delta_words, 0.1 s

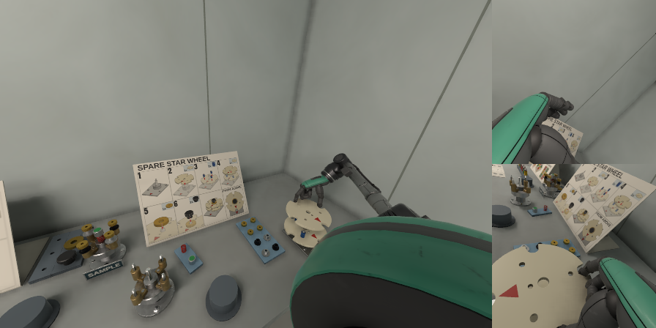R 272 421 538, -10 94 -32, -97 -2 25, 46, tips 16 6 124, 16 91 124, 6 45 62, -10 43 56, -22 42 51. L -382 94 127, 85 -1 52, 52 19 -83, 96, tips 15 12 123, 21 -106 124, 4 -106 125, -13 -107 122, -28 -104 102. Base. Head -46 22. Camera 1386, 2 41 91, 100 -5 0

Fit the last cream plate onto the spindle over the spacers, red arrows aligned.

R right 2 down 7 away 1 tipaway 0 close 15t504544491i504452490m500500500r500500500l501499501 L near 1 B500500500
